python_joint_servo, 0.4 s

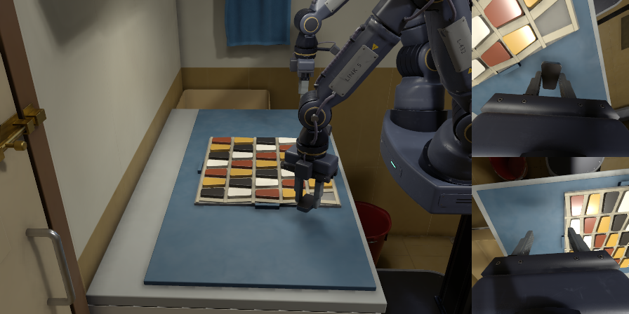R joints -19 19 -21 114 -18 48 11, 400 -230 153, 1 0 -100, 0 100 0, 70. L joints -14 33 -23 113 -14 34 64, 420 241 70, 0 1 -100, -85 53 0, 35. Torso joints 540. Base. Camera 533 1101 650, 5 -88 -48, -100 -5 -2
right.servo_j([-0.333, 0.340, -0.365, 1.994, -0.307, 0.839, 0.193])
right.gripper.move(0.070)
left.servo_j([-0.238, 0.584, -0.397, 1.969, -0.246, 0.598, 1.122])
left.gripper.move(0.035)
torso.move(0.540)
base.move(0.000, 0.000, 0.000)

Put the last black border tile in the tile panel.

right.servo_j([-0.200, 0.271, -0.398, 1.863, -0.289, 0.975, -0.025])
left.servo_j([-0.302, 0.573, -0.212, 2.110, -0.461, 0.557, 0.699])
left.gripper.move(0.025)
